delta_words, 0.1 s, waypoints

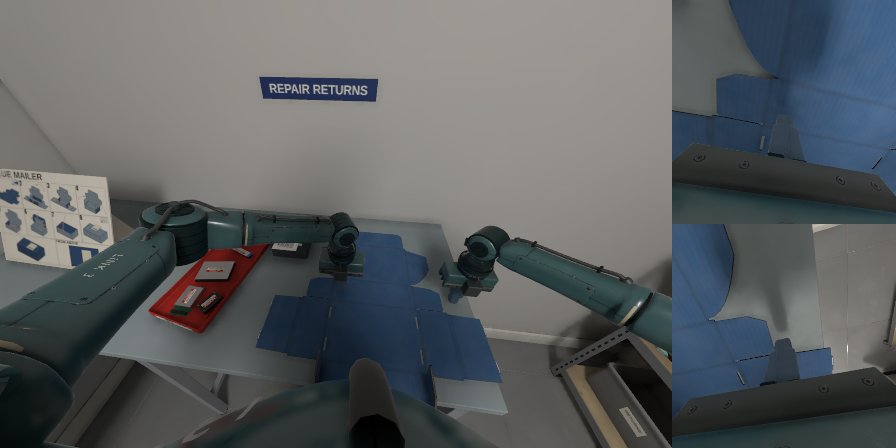R 316 542 333, -1 100 0, 99 1 -12, 0. L 16 539 373, 2 100 0, 99 -1 -13, 0. Base. Head 7 40. Camera 578, 0 65 76, 100 0 0

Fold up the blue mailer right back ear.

R left 3 down 25 away 1 tipaway 0 open 1 L left 2 down 27 away 1 tipaway 0 open 1 B500500500 E498497
